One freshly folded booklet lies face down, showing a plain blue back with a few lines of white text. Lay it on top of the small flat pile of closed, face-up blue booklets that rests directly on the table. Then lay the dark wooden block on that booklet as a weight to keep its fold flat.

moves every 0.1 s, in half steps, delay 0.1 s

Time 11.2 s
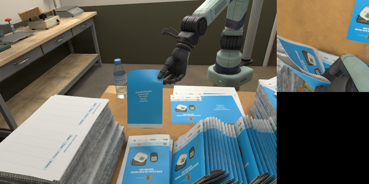C531 R515584409436517425503598520000t517539625i522551626m505551628r487547622l472549610e616516500

R479502361e505588371
R480502360e491596383
R482502361
R479506367
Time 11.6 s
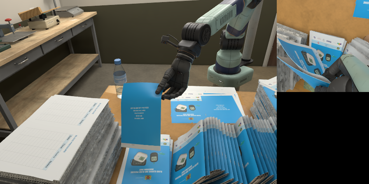C531 R511584385436518425504598520000t517539625i522551626m505551628r487547622l472549610e615532479

R477512378e461620412
R484530406e474612426
R493550435497498500500e490588445
R500568473496498496500
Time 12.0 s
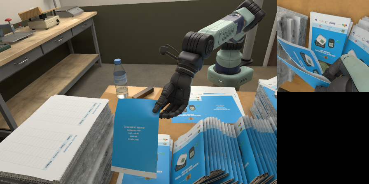C531 R508588367436518425504598520000t517540625i523552626m505551627r487547622l472549610e610551465

R501576501495500493500i496477489
R503578524493500486500
R505576539493500481500
R504572549493500475500
